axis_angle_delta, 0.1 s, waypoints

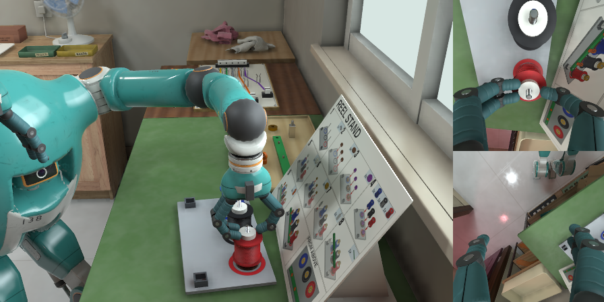R 379 -223 280, 0 0 -100, 0 100 0, 126, tips 0 -75 146, 12 74 147, -12 74 147. L 647 70 80, 2 0 -100, 76 65 2, 28, tips 0 26 130, 12 -19 131, -12 -20 131. Base. Camera 1009 -551 628, -49 74 -46, 84 54 -2

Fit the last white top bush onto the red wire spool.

right position: 0.0 0.0 0.0
left position: 0.0 0.0 2.2; gripper: 4.1; thumb: 0.0 0.4 0.0; index: 0.0 -0.8 0.0; middle: 0.0 -0.7 0.0
base: -0.1 0.0 0.0
